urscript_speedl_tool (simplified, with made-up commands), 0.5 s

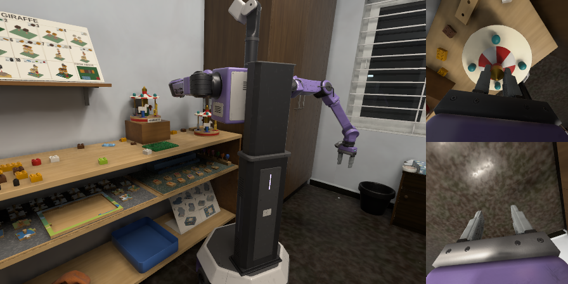R 868 469 1356, 0 100 0, -47 0 88, 60. L -38 146 1574, 0 100 0, 99 0 -17, 29. Base. Camera 1120, 1 24 97, 100 -3 0

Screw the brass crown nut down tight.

right: speedl(in_tool([0.000, 0.000, 0.000, 0.00, 0.00, 0.00]), a=5)
right: rq_move(92)
left: speedl(in_tool([0.001, 0.001, 0.003, 0.00, 0.00, 0.93]), a=5)
left: rq_move(255)
set_base([0.000, 0.000, 0.000])
